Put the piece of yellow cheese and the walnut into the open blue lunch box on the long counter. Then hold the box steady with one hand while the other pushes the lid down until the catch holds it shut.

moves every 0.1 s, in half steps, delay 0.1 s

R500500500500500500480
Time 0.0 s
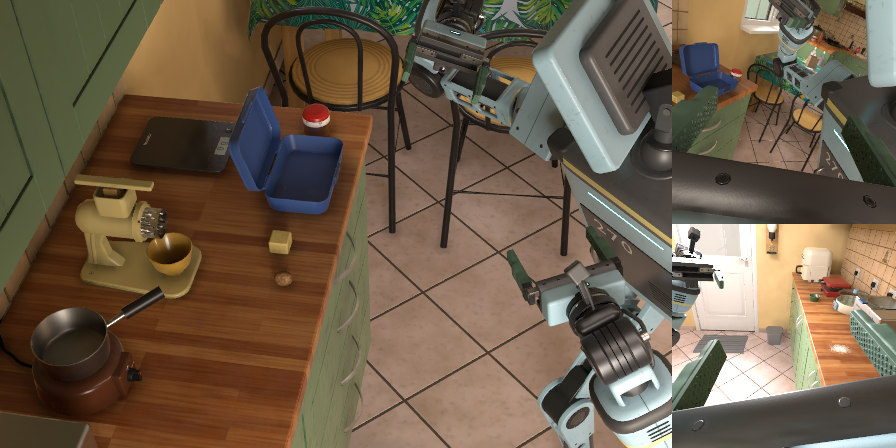C545 R533758587477508403406472520110e539817684 L567769510477507597597490524110e617833456

R492508503500502500500
R481520508502506498500
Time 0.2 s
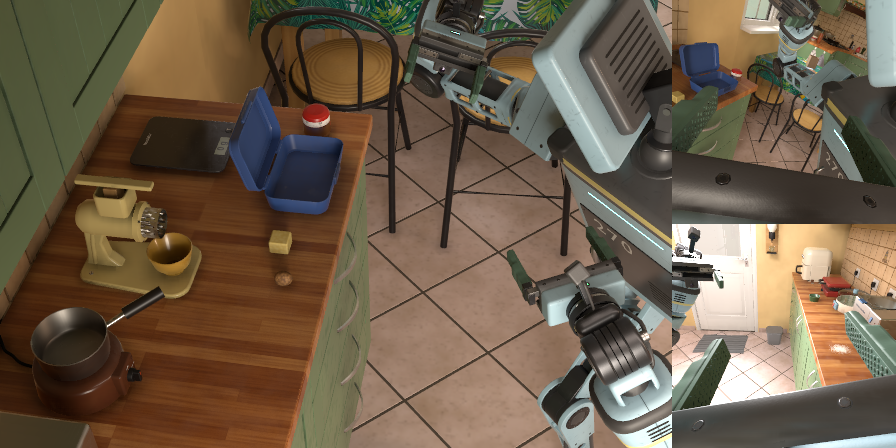C545 R532758587477508403406472520095e539817684 L567769510477507597597490524110e617833456

R461538514504510496500
R438558523506514495500
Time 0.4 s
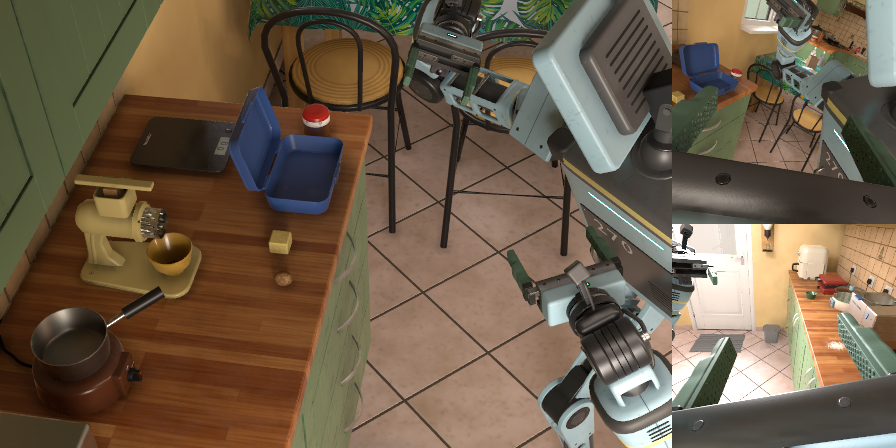C545 R530761588475509404406472522090e538819683 L567769510477507597597490524110e617833456

R425574528507520493500
R421578529509526491500
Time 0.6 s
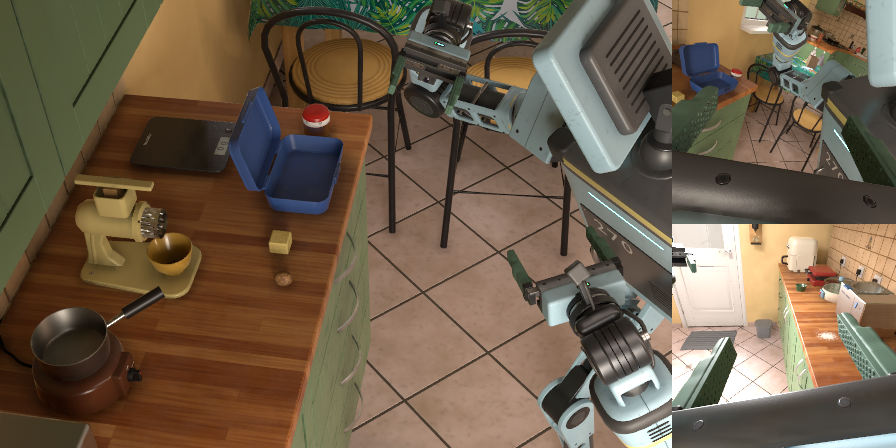C545 R522768591469511406407474527090e538827680 L567769510477507597597490524110e617833456

R421578531509530489500
R423576531509530487500
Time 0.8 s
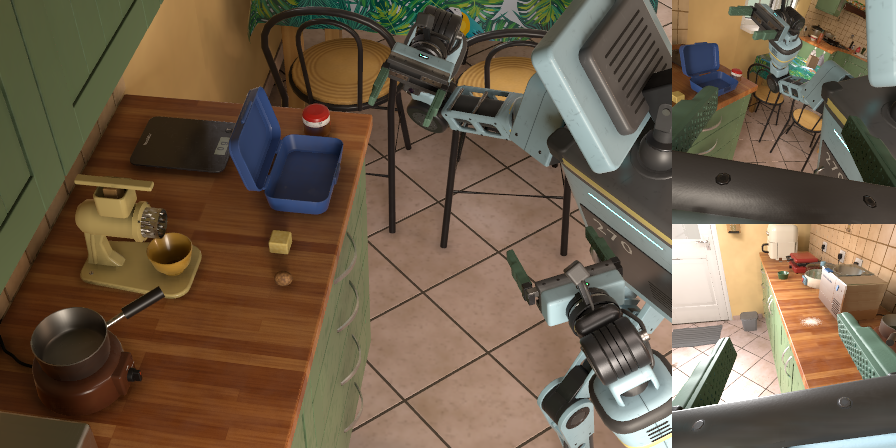C545 R514777594460516410410476536090e539835678 L567769510477507597597490524110e617833456

R423576529508532485500
R421574529508532485500
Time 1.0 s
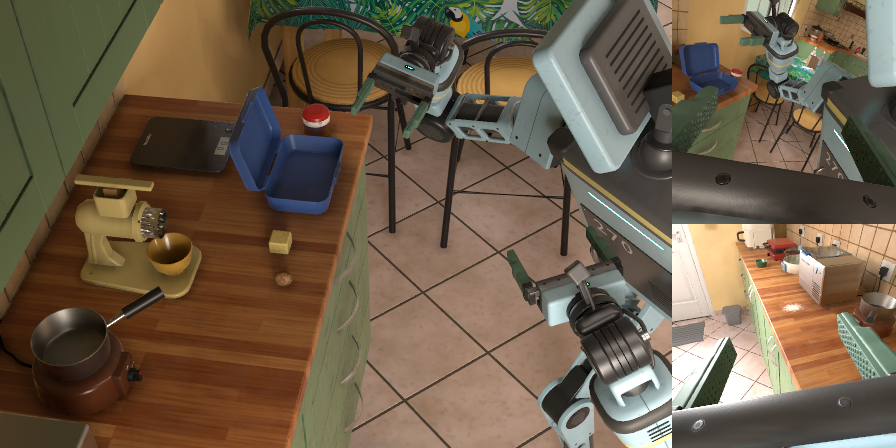C545 R506785597451520415413480545090e542841676 L567769510477507597597490524110e617833456

R425572528508532483500
R426572526506534481500
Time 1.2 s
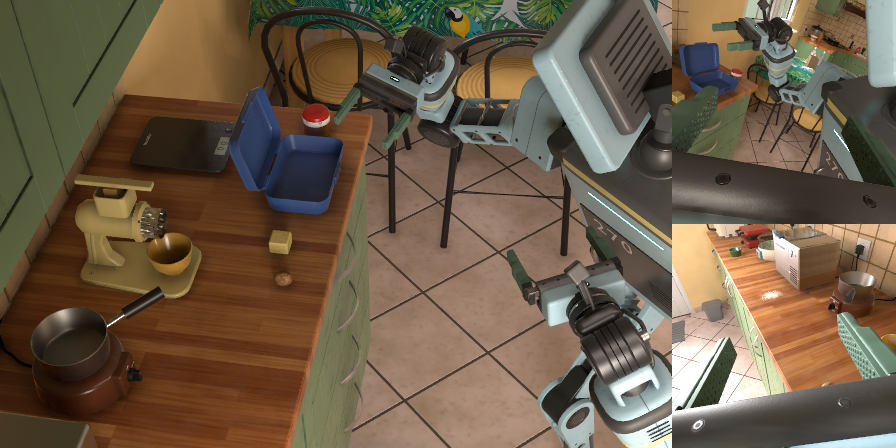C545 R497793601443526422418483554090e544845676 L567769510477507597597490524110e617833456

R432568524506534483500
R436564523506534481500
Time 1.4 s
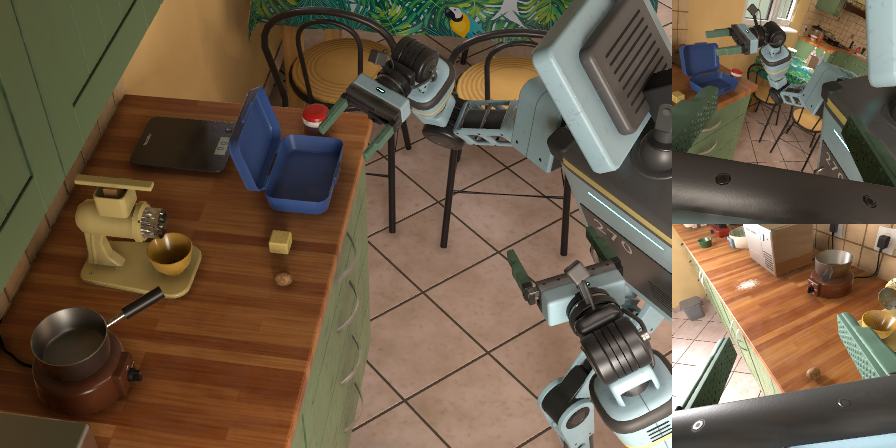C545 R489801603436531430424488564090e547847677 L567769510477507597597490524110e617833456

R440558523504534479500
R448554520504532479500
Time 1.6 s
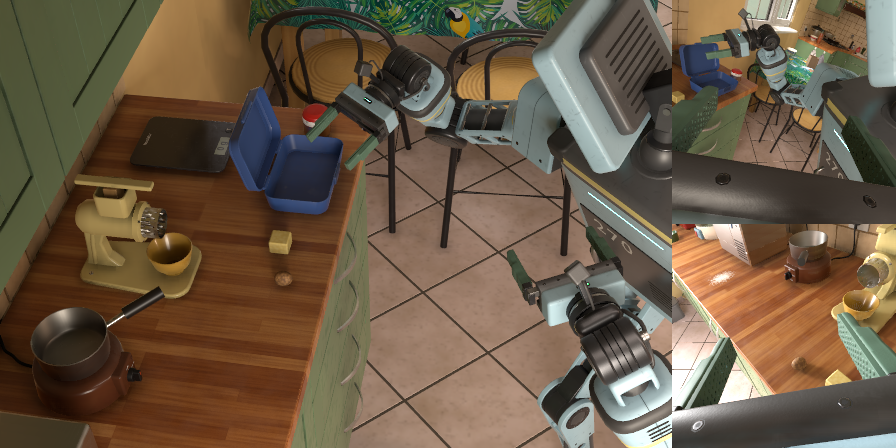C545 R483807606430538439432492573090e548848677 L567769510477507597597490524110e617833456

R452552517504532479500
R453552515504532479500
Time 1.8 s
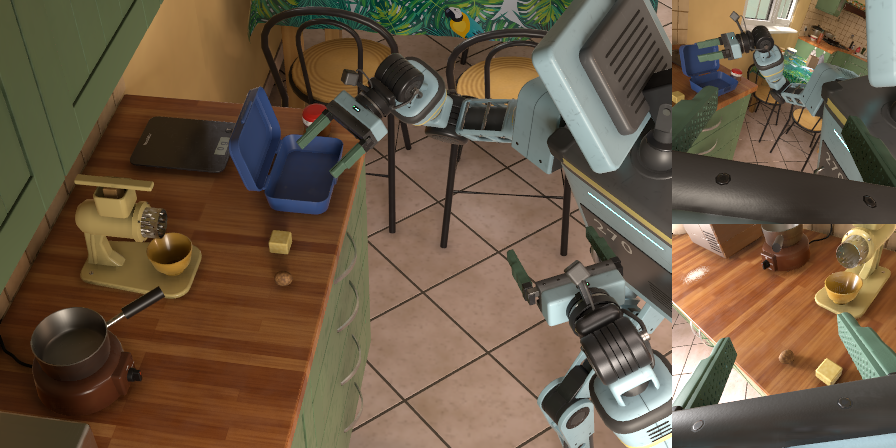C545 R477813608426544448441495581090e548846678 L567769510477507597597490524110e617833456

R457550515504530479500
R461548514504530477500
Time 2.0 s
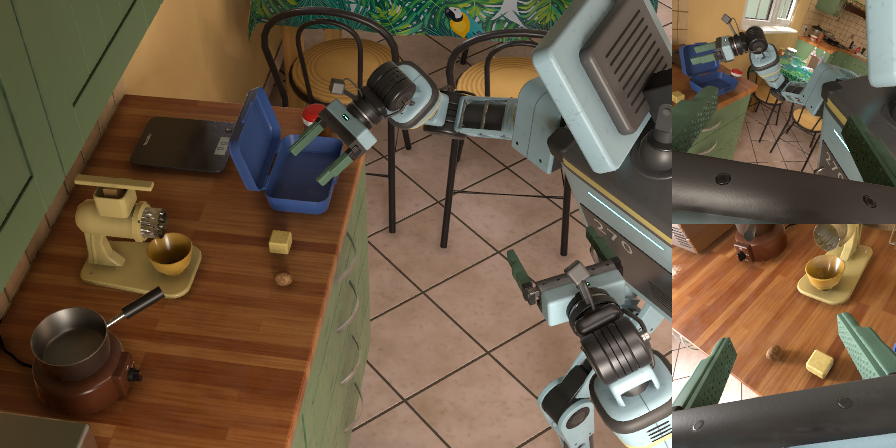C545 R472819610425551458451499587090e546844679 L567769510477507597597490524110e617833456

R467546512504530477500
R469548511504530477500
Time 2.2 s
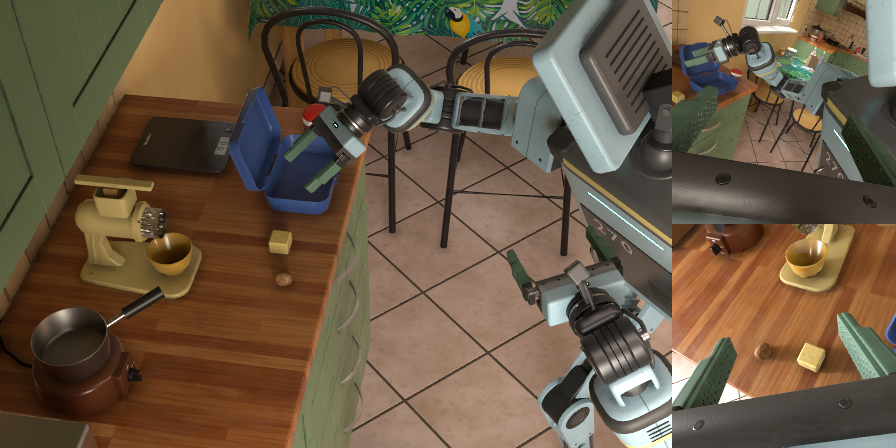C545 R468824611425557467461501592090e544841679 L567769510477507597597490524110e617833456

R471550509501530476500
R473550509501530476500e472482481
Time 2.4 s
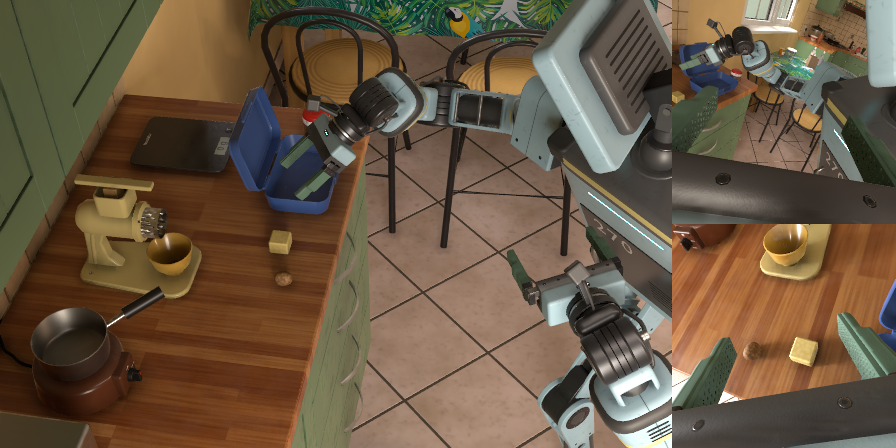C545 R465830612427564476472503596090e542837679 L567769510477507597597490524110e617833456

R479548508503528475500e469494471
R483544506503528475500
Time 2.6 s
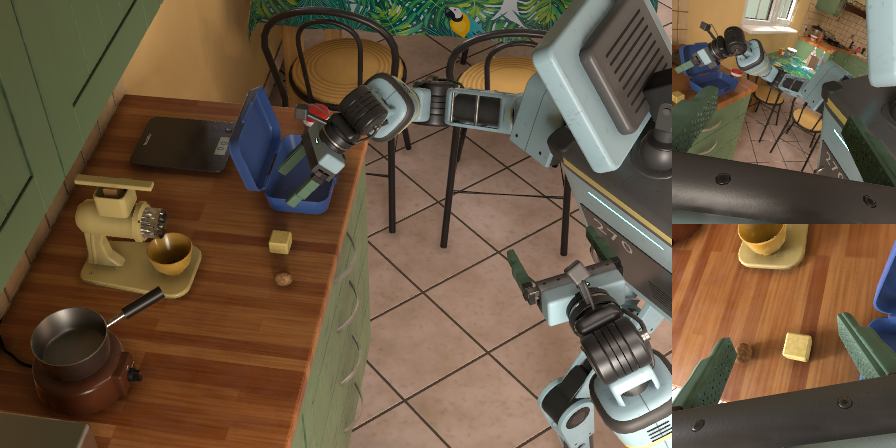C545 R462835613431571485483505598090e538835677 L567769510477507597597490524110e617833456

R486546504501528476500
R484550504503528475500
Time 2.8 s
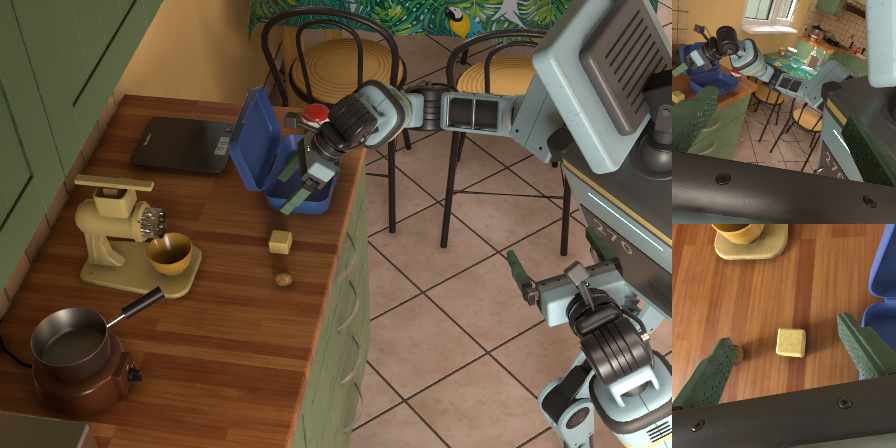C545 R460840613437577493494505600090e535835673 L567769510477507597597490524110e617833456

R484562502503526473500e476508460
R484566500503526475500e478502466
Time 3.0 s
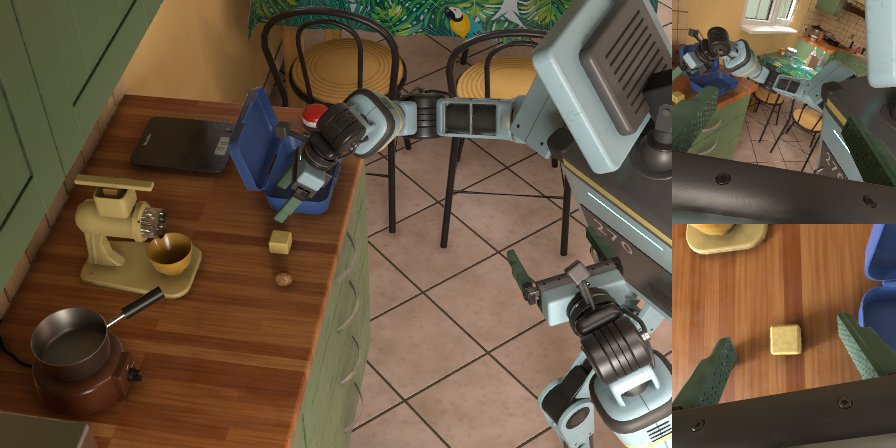C545 R459846614444583500505503600090e532836669 L567769510477507597597490524110e617833456

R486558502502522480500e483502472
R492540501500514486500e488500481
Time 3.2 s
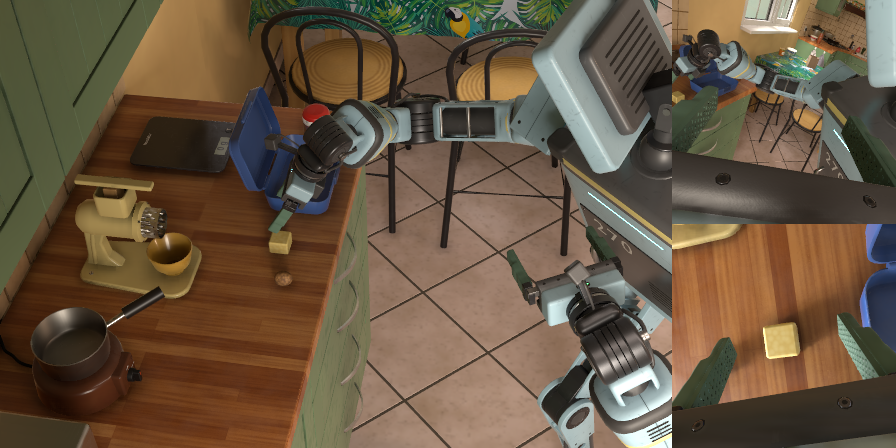C545 R457853614452588506514501599090e529836665 L567769510477507597597490524110e617833456

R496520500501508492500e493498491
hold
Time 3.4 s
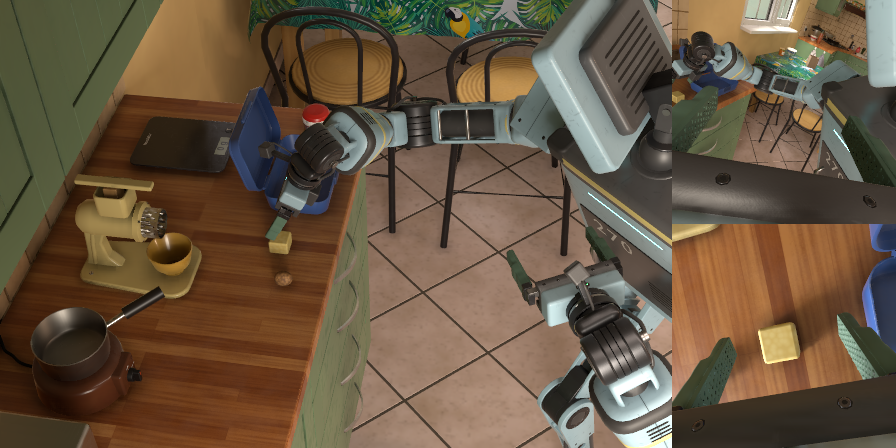C545 R456856614456590508519500598090e528836663 L567769510477507597597490524110e617833456

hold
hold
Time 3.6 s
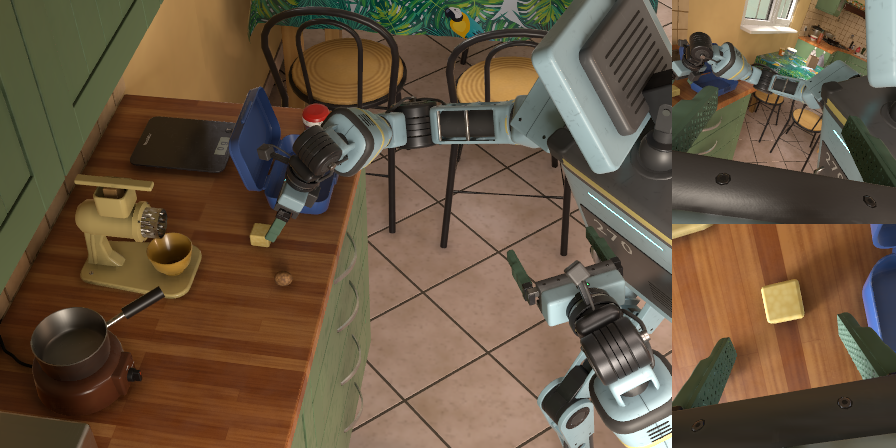C545 R456857614457590509519500598090e527836662 L567769510477507597597490524110e617833456

hold
R489500505500500500476
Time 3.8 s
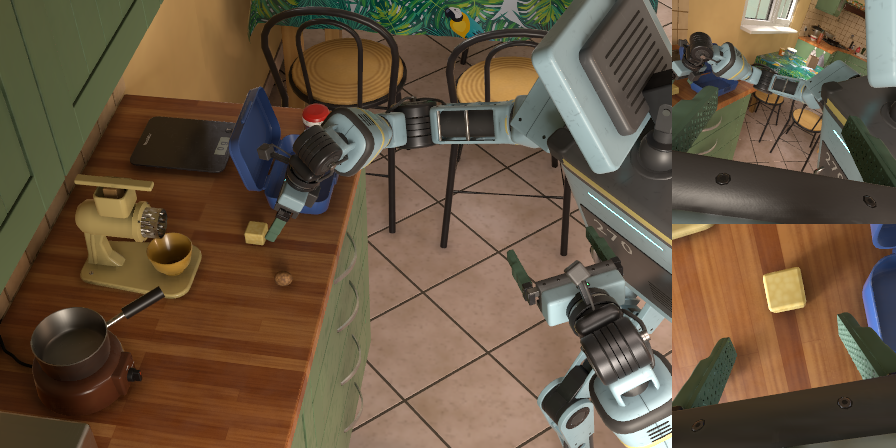C545 R456857614457590509519500598090e527836662 L567769510477507597597490524110e617833456

R477500511500502502500
R461504514
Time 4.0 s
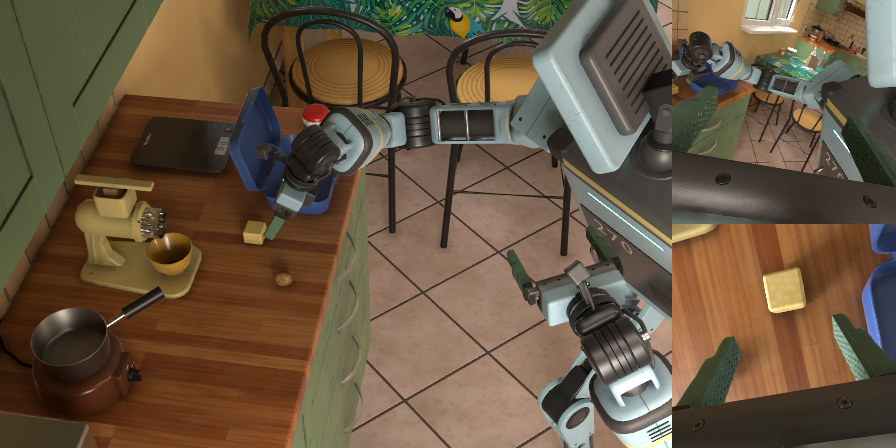C545 R454857614457590509520500598075e527836662 L567769510477507597597490524110e617833456

R454510517500502502500
R463522514
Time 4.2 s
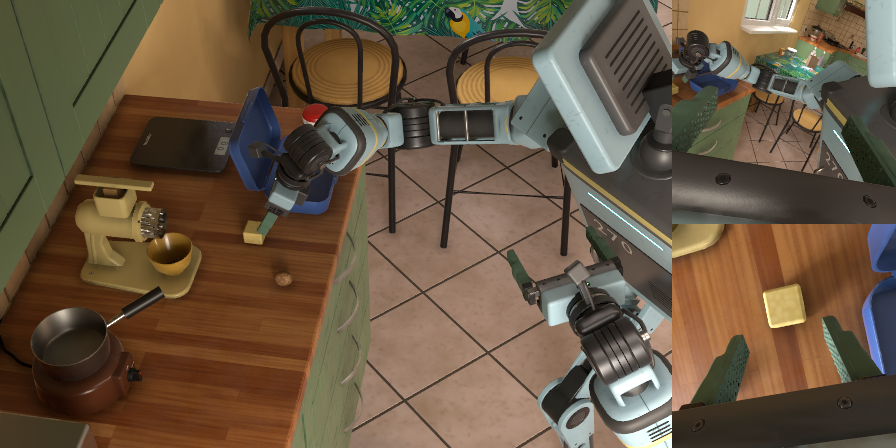C545 R450857616456590509520500598066e527836661 L567769510477507597597490524110e617833456

R483534508
R490542503
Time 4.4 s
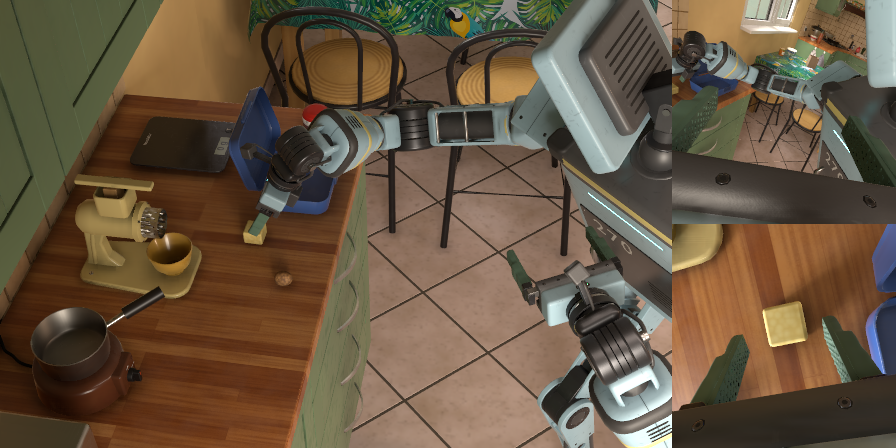C545 R446860617456589509521500598066e526836660 L567769510477507597597490524110e617833456

R490544501500500502483
R490538501
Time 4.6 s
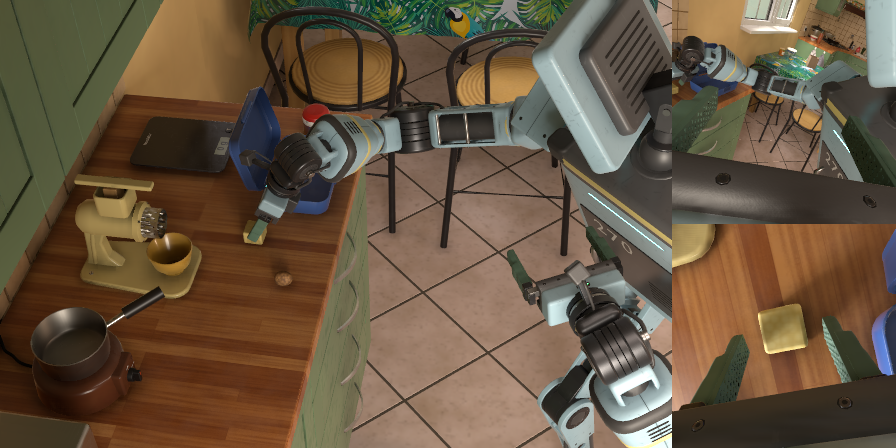C545 R445865618456589509521500598066e527837660 L567769510477507597597490524110e617833456

R492528503500500500500
R496514502
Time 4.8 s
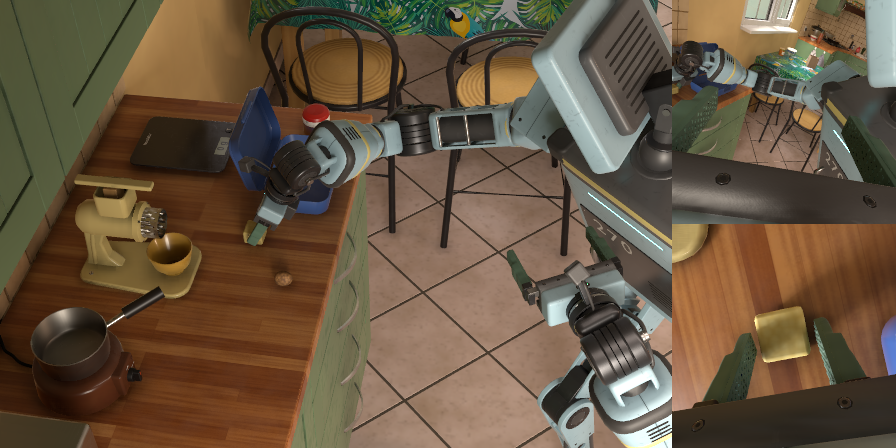C545 R444869618456589510521500598049e527839660 L567769510477507597597490524110e617833456

hold
hold
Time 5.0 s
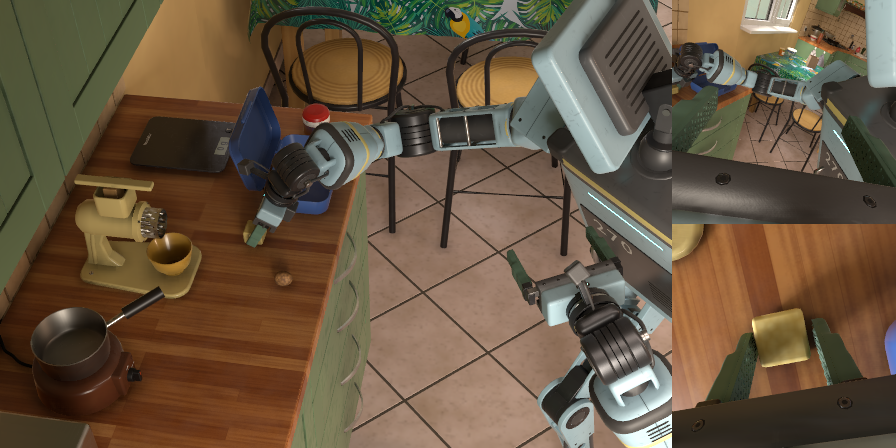C545 R444870618456589509521500598049e527839659 L567769510477507597597490524110e617833456

R500500500
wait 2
R500500500500500500497
hold
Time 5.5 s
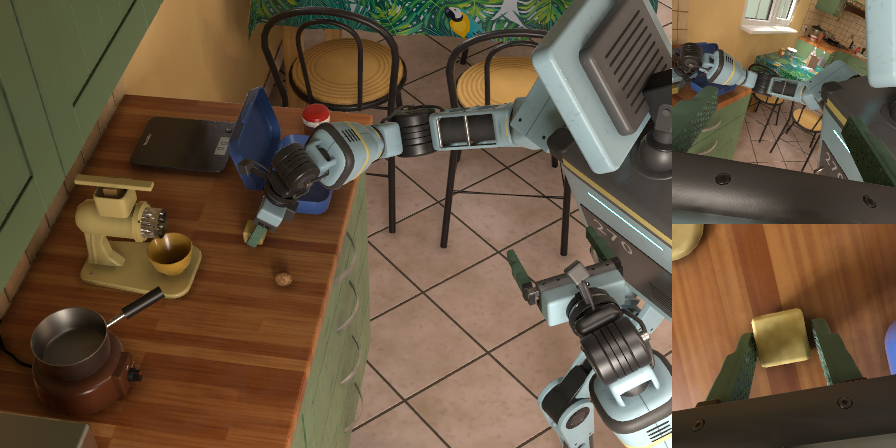C545 R444870618456589509521500598049e527839659 L567769510477507597597490524110e617833456

R500500500500500500497
hold
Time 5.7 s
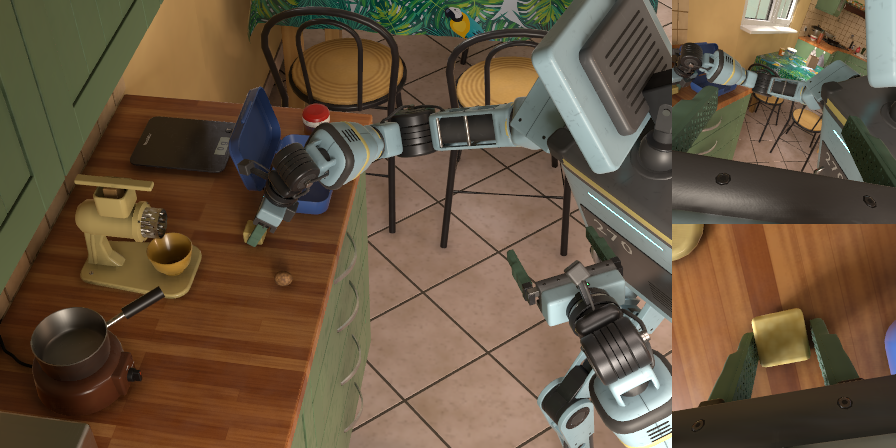C545 R444870618456589509521500598046e527839659 L567769510477507597597490524110e617833456

R500500500500500500497
hold
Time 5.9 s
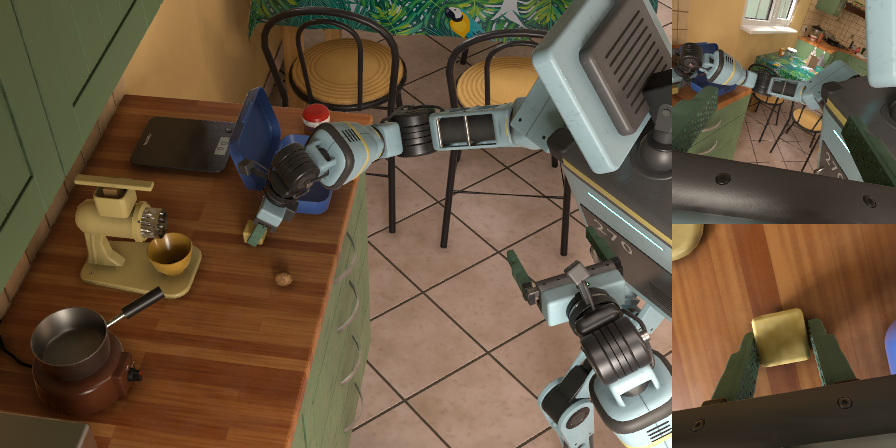C545 R444870618456589509521500598043e527839659 L567769510477507597597490524110e617833456

R500500500500500500497
hold
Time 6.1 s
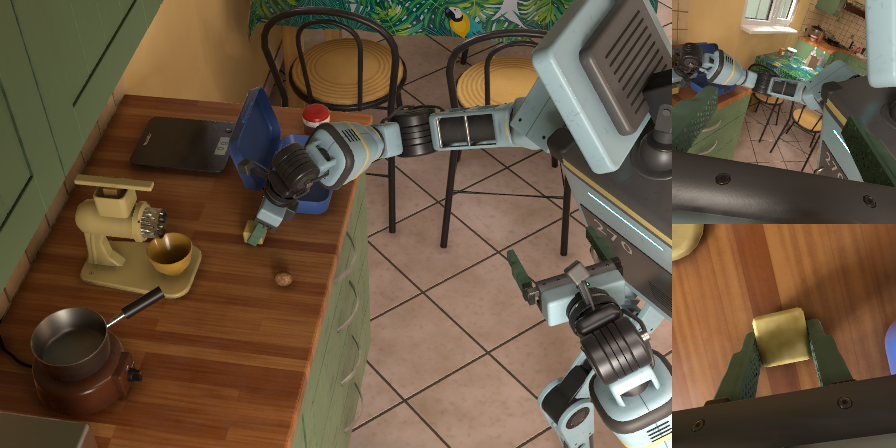C545 R444870618456589509521500598040e527839659 L567769510477507597597490524110e617833456

R500492500
R500476500
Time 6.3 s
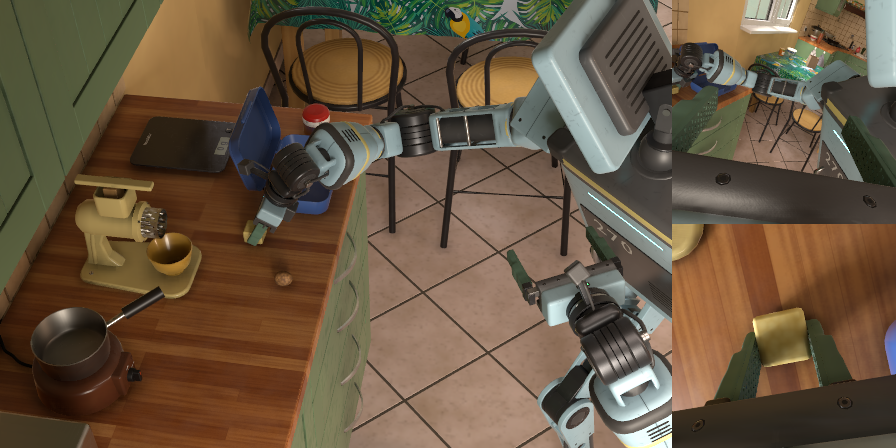C545 R444870618456589509521500598039e527839659 L567769510477507597597490524110e617833456

R502450502500498500500
R507422507500496498500
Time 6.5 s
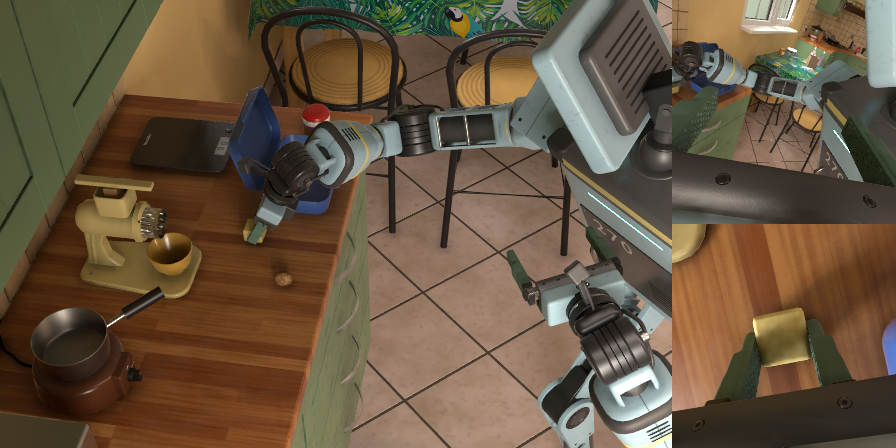C545 R444868618456589509521500598039e527838659 L567769510477507597597490524110e617833456

R519420528500494498500
R535442561500494498500
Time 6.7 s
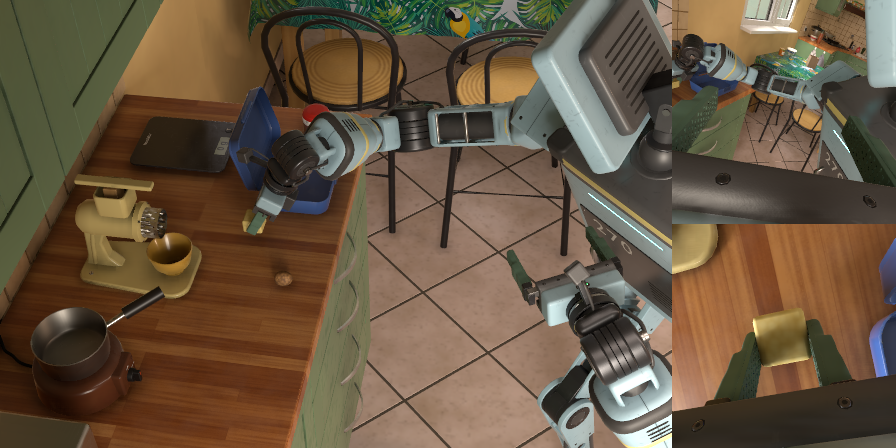C545 R445860619456589509519500598039e526835660 L567769510477507597597490524110e617833456

R543470576500494498500
R541486576500494500500
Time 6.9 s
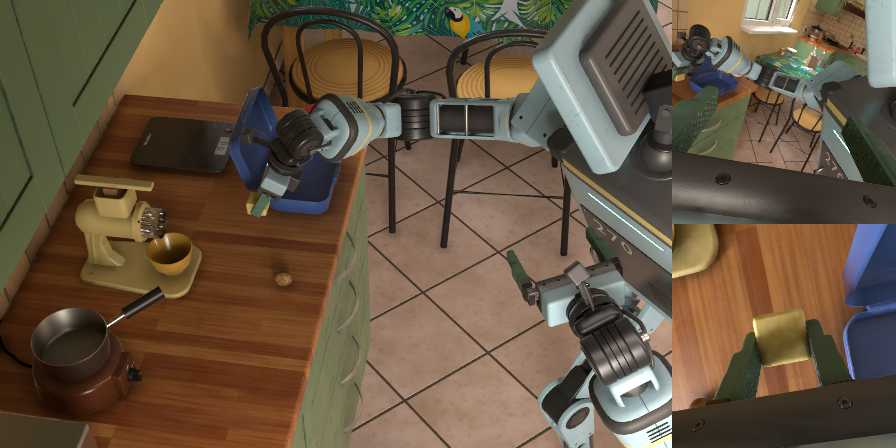C545 R448853625456590508517500599039e528831666 L567769510477507597597490524110e617833456

R538496568500496500500e554430585
R532498555500496498500e551400575
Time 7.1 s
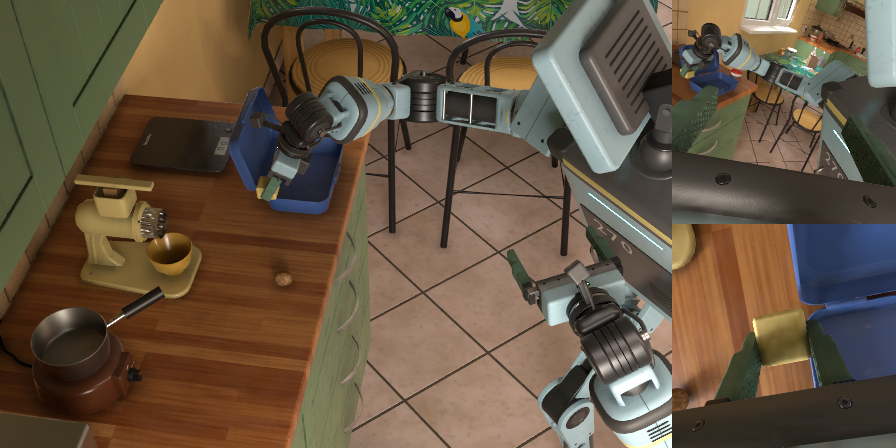C545 R453852633456590507515500599039e534826676 L567769510477507597597490524110e617833456

R522496534e538376552
R517496522500496500500e529350527 Le500502500
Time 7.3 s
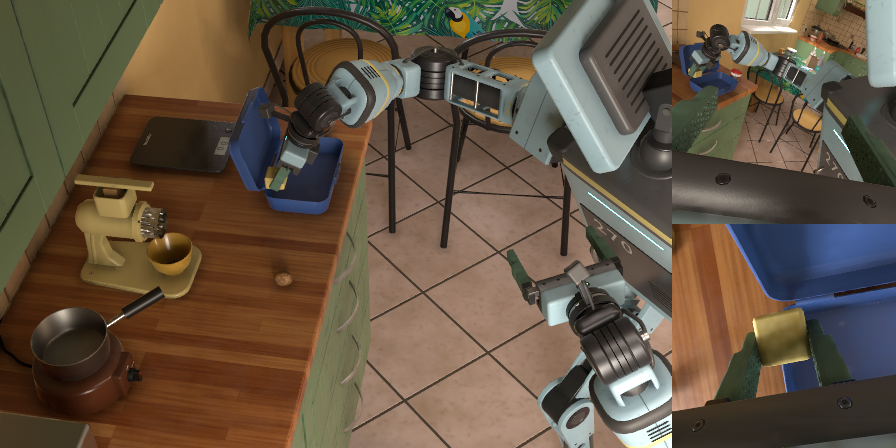C545 R456852640457590506514500599039e539816684 L567769510477507597597490524110e617833456

R517496528e532358513
R517498530e527400503
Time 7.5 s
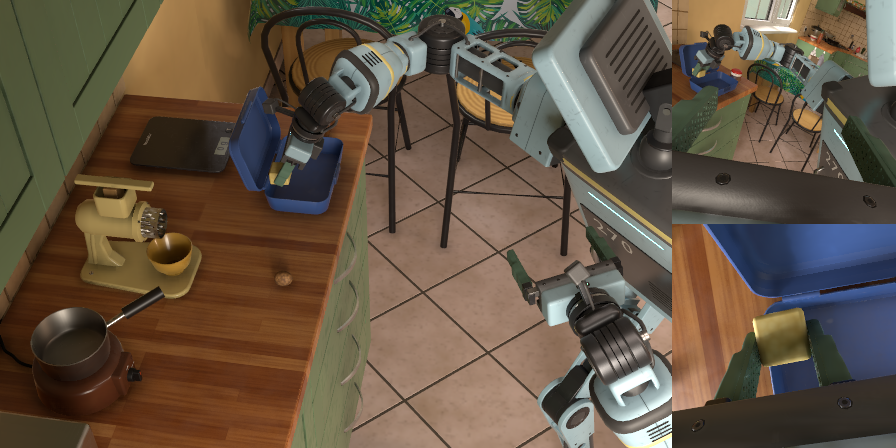C545 R458852642456590506513500599039e543800688 L567769510477507597597490524110e617833456

R516496534e527436503
R523498546500498498500e537436506
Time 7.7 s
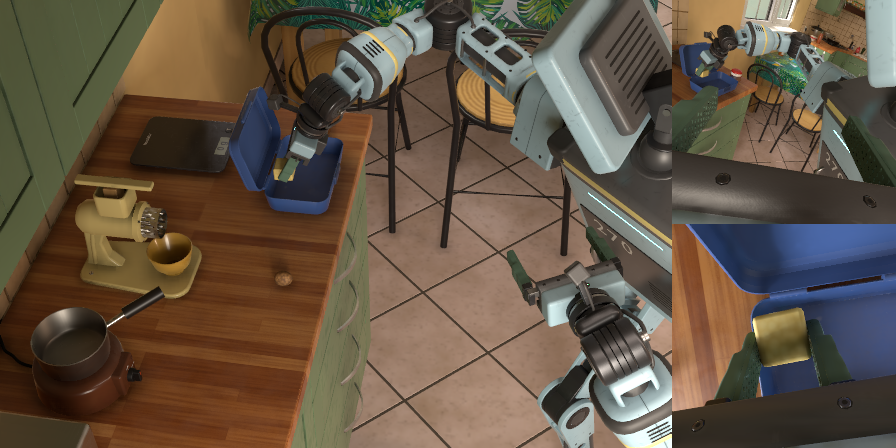C545 R460852645457590506512500599039e545788688 L567769510477507597597490524110e617833456

R540500570500496498500
R546508586500496500500
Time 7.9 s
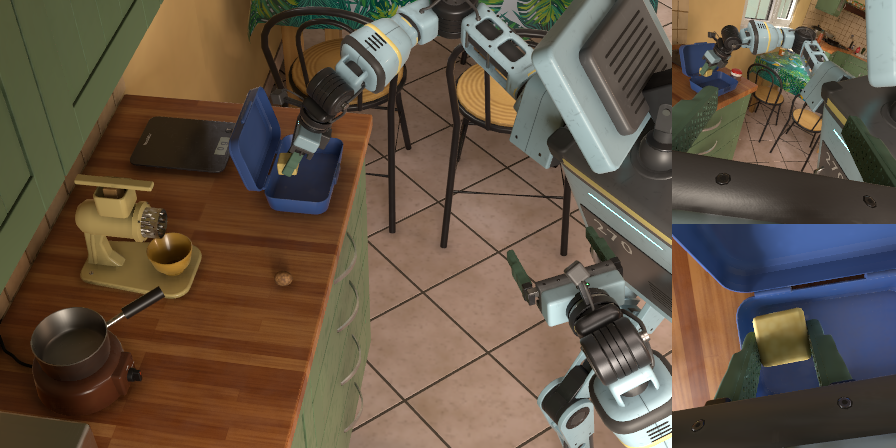C545 R463852650457590505511500599039e549782688 L567769510477507597597490524110e617833456

R541534584500496500500
R525560560
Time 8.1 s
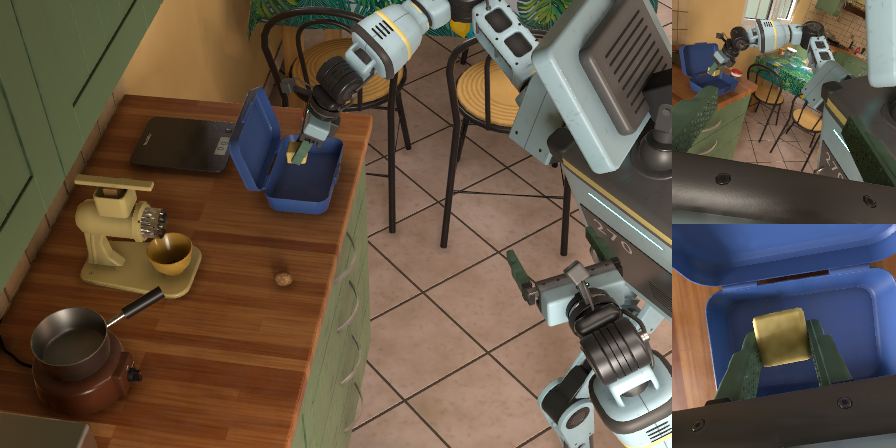C545 R468852659457590504510500600039e556775690 L567769510477507597597490524110e617833456

R503574528
R495568507
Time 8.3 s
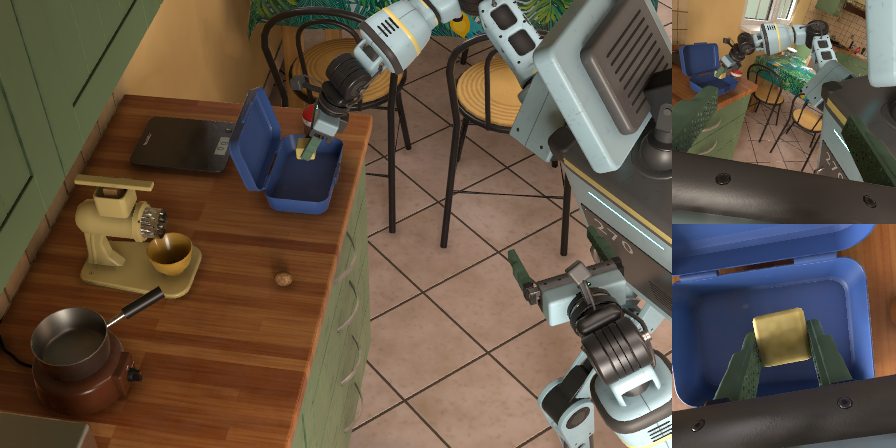C545 R471858666457590503508500600039e559774691 L567769510477507597597490524110e617833456

R496546500
R500524500
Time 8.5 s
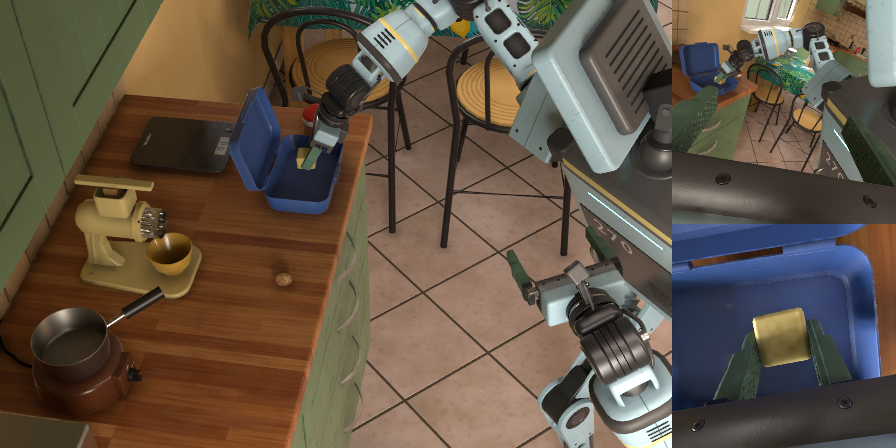C545 R470866667457590503508500600039e556777691 L567769510477507597597490524110e617833456

hold
hold
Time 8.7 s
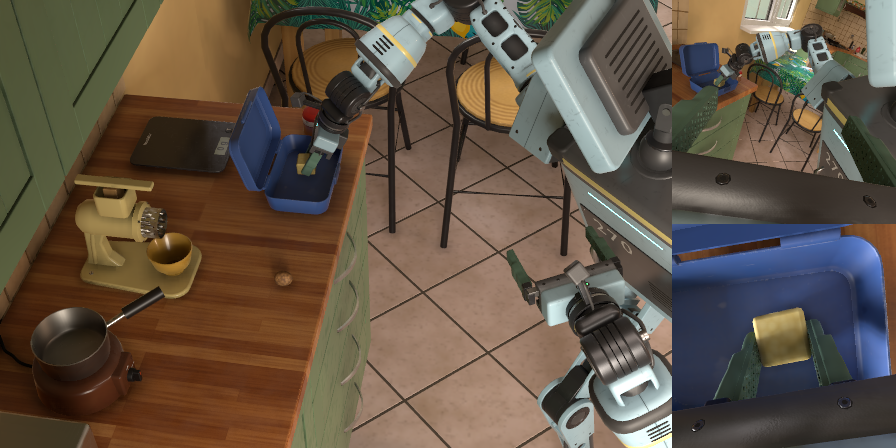C545 R470869667457590503508500600039e555778691 L567769510477507597597490524110e617833456

hold
R500502500
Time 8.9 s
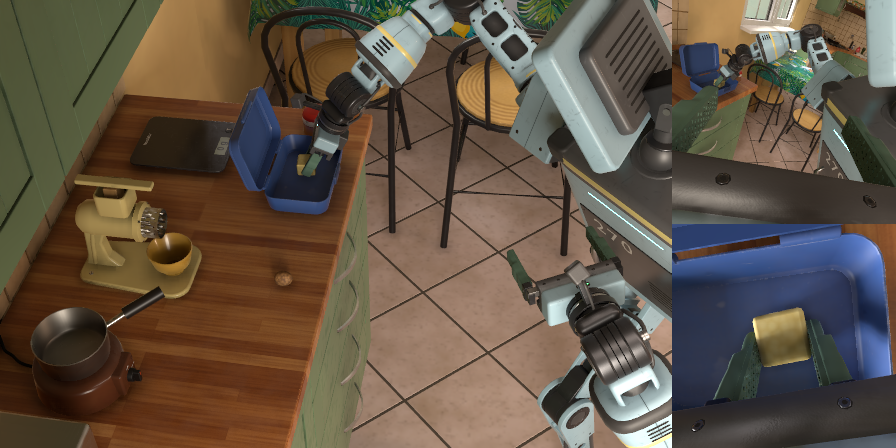C545 R470869667457590504508500600039e555779691 L567769510477507597597490524110e617833456

R500504500500500500518
R500504500
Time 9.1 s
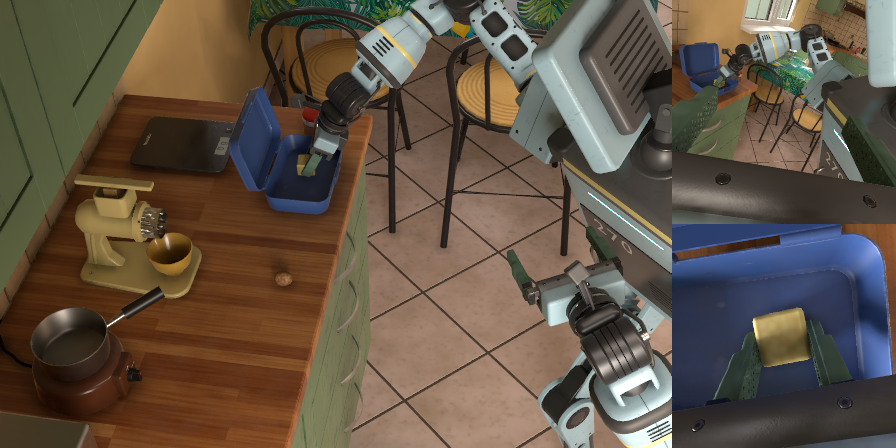C545 R470869667457590504508500600039e555779691 L567769510477507597597490524110e617833456

hold
hold
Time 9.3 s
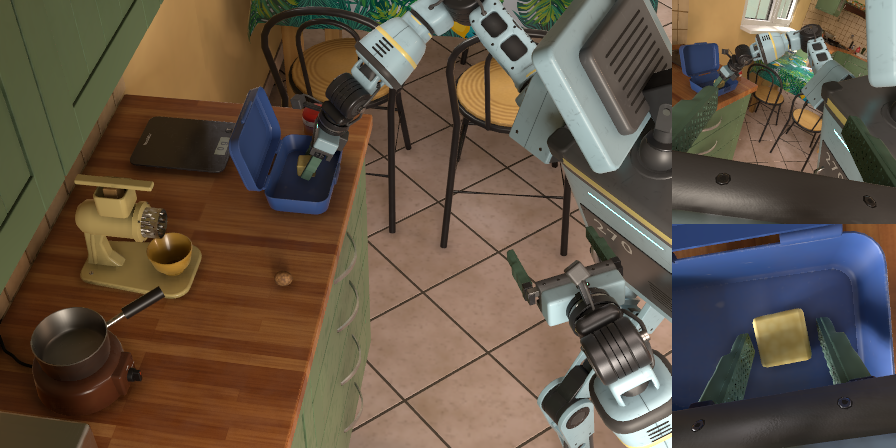C545 R470870667457590504508500600057e555779691 L567769510477507597597490524110e617833456

R500498500
R500486500500498500500
R500466498500496500500
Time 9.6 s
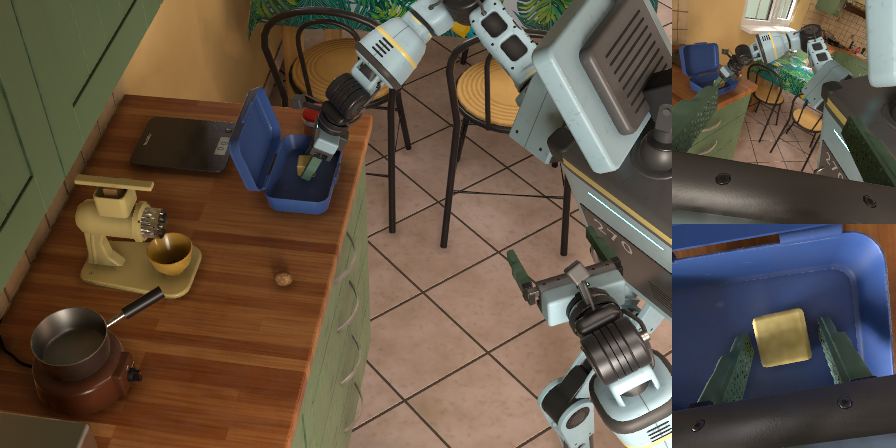C545 R470870667457590504508500600057e555779691 L567769510477507597597490524110e617833456

R499438494500494500500
R498420486500490500518
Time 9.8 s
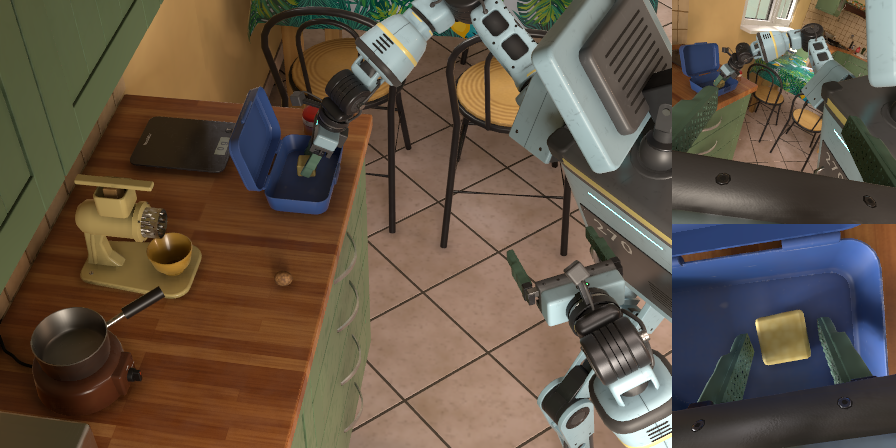C545 R470866667457590503507500600057e556777691 L567769510477507597597490524110e617833456

R495430454500488500500
R491454422500488500500
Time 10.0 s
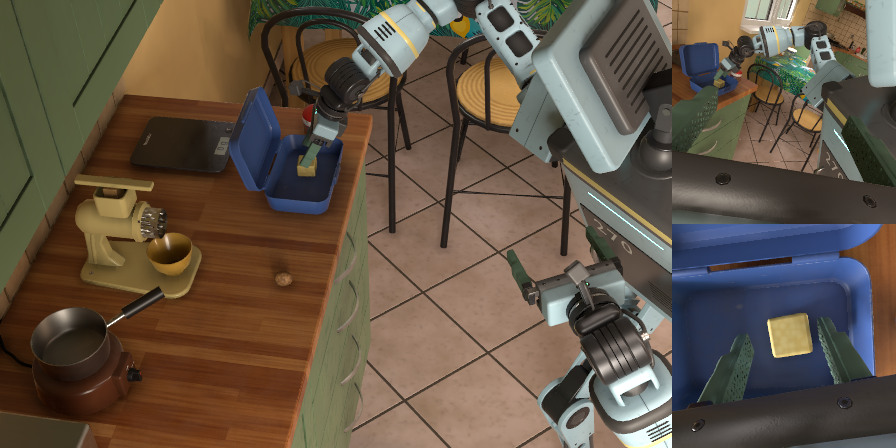C545 R470858665457590502504500600058e558774691 L567769510477507597597490524110e617833456

R487482403500488500500
R487500399500488500500
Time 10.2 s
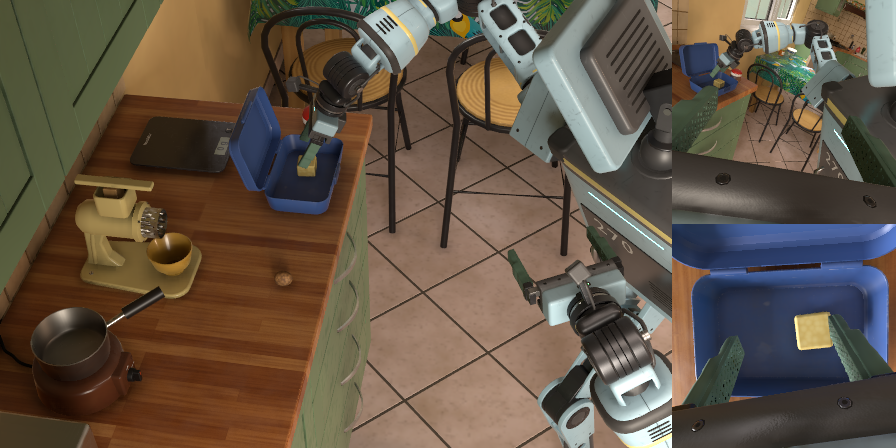C545 R469852657457590500499500600075e557774690 L567769510477507597597490524110e617833456

R487508397500490500500e447566492
R487506399500490500500
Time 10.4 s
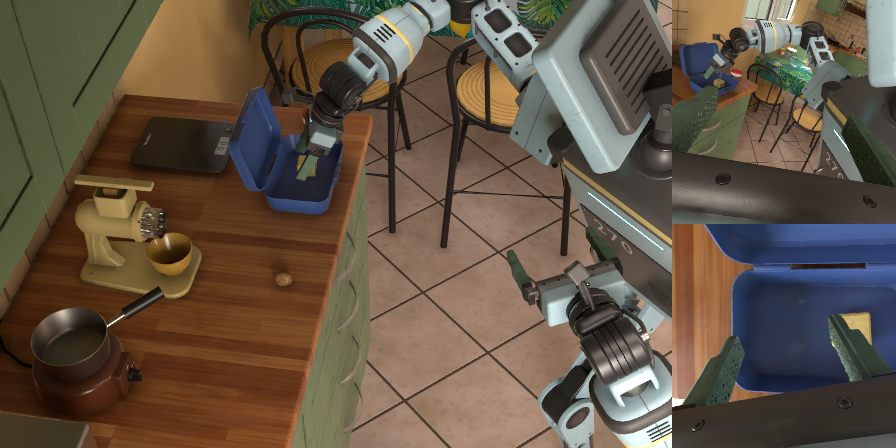C545 R468852646457590498495500600075e552778689 L567769510477507597597490524110e617833456

R489504419498492500500
R494504444498494500500e467616496
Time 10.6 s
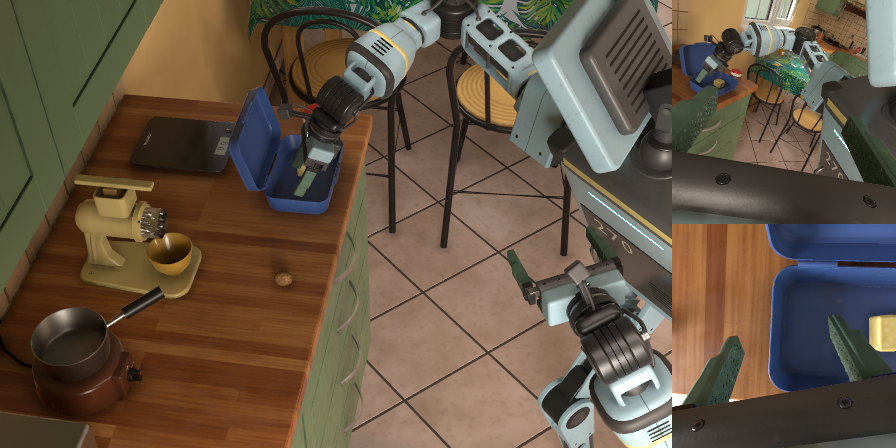C545 R466852635457590497491499600075e546787688 L567769510477507597597490524110e617833456

R496502460
R494502460500496500500
